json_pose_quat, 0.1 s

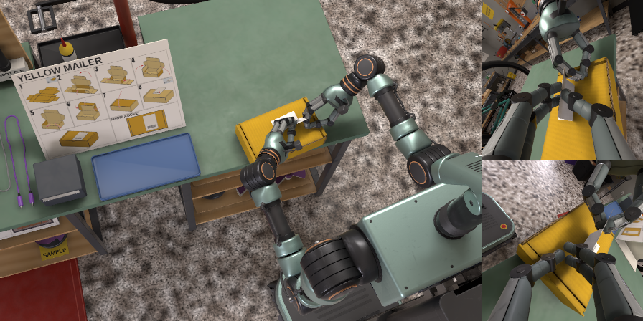R 504 -2 920, -15 74 -65, 58 60 55, 0, tips 0 -5 143, 12 10 147, -12 10 147. L 503 68 967, 53 -71 -46, -73 -12 -67, 0, tips 0 5 145, 12 -7 146, -12 -6 147. Base. Camera -38 529 2583, 29 -17 -94, -41 -91 4
{"right": {"position": [0.504, -0.002, 0.920], "rotation": [0.194, -0.252, -0.874, -0.368], "gripper": 0.000, "thumb": [0.000, -0.005, 0.143], "index": [0.012, 0.010, 0.147], "middle": [-0.012, 0.010, 0.147]}, "left": {"position": [0.503, 0.068, 0.967], "rotation": [0.020, 0.535, -0.665, 0.521], "gripper": 0.000, "thumb": [0.000, 0.005, 0.145], "index": [0.012, -0.007, 0.146], "middle": [-0.012, -0.006, 0.147]}, "base": [0.000, 0.000, 0.000]}

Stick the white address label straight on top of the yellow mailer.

{"right": {"position": [0.504, -0.001, 0.902], "rotation": [0.197, -0.258, -0.874, -0.361], "gripper": 0.018, "thumb": [0.000, -0.026, 0.150], "index": [0.012, 0.009, 0.147], "middle": [-0.012, 0.009, 0.147]}, "left": {"position": [0.505, 0.068, 0.969], "rotation": [0.022, 0.537, -0.664, 0.520], "thumb": [0.000, -0.014, 0.134], "index": [0.012, 0.009, 0.138], "middle": [-0.012, 0.013, 0.137]}}
